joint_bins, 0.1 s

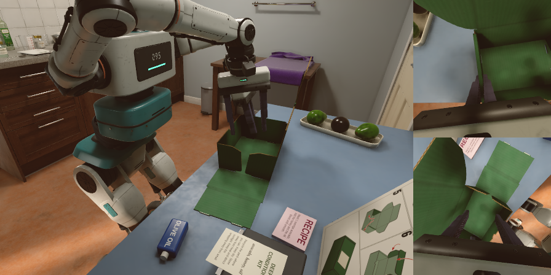R joints 125 22 -115 97 -64 68 -43, 480 -54 132, 15 11 -98, -93 -31 -18, 78. L joints 106 37 -108 119 -103 74 -96, 463 127 41, 34 0 -94, -2 -100 0, 8. Torso joints 258. Base. Camera 611 -674 438, -34 81 -48, 92 39 1

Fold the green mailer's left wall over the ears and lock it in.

127 129 123 122 133 135 141 167 128 128 128 128 128 128 128 12 128 128 128 128
